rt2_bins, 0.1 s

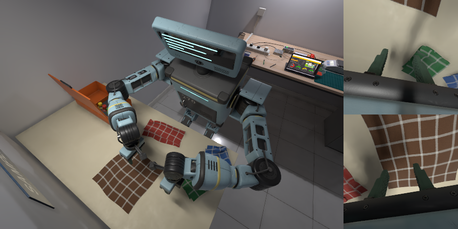R 544 -72 103, 0 -2 -100, 100 7 0, 52. L 538 152 108, 0 0 -100, -100 -6 0, 54. Base. Camera 744 262 831, -56 -37 -74, -61 79 6

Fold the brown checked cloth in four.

0 134 117 125 128 128 129 134 133 116 125 128 128 128 131 128 128 128
